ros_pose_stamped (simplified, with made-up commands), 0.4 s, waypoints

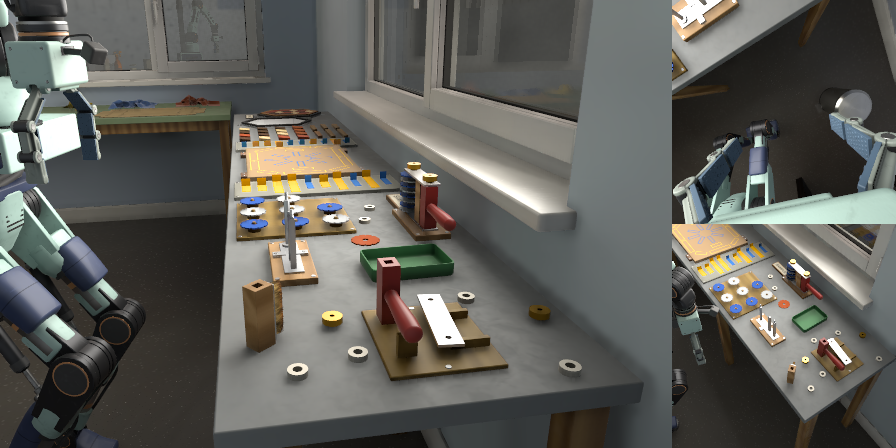R 339 -318 197, 0 0 -100, 0 -100 0, 138. Base. Camera 790 -1087 384, -7 94 -33, 100 7 -1
pose: {position: {x: 0.3386, y: -0.3176, z: 0.1973}, orientation: {x: 1.000, y: 0.000, z: -0.001, w: 0.000}}
gripper: {position: 0.1380}
base: {forward: 0.0000, left: 0.0000, turn_left: 0.000}

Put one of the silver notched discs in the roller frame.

pose: {position: {x: 0.3382, y: -0.3174, z: 0.1975}, orientation: {x: 1.000, y: 0.000, z: 0.000, w: 0.000}}
base: {forward: 0.0547, left: -0.0614, turn_left: 0.066}
